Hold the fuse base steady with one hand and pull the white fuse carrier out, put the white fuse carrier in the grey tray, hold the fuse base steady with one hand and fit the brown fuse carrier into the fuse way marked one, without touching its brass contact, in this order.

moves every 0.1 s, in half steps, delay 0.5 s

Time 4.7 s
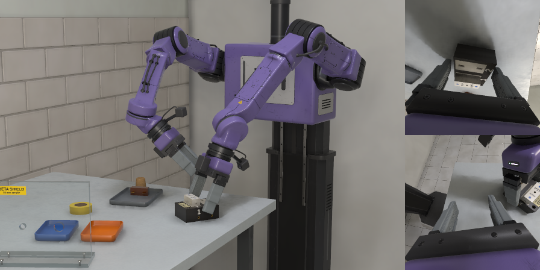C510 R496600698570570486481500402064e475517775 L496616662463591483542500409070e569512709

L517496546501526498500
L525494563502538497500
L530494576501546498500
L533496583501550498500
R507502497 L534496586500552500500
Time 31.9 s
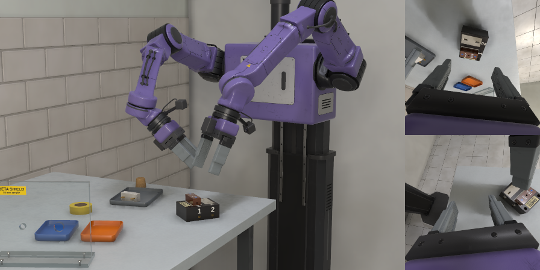C510 R496595698569571487481500402066e471516778 L500592663463591483541500409086e577495714

done
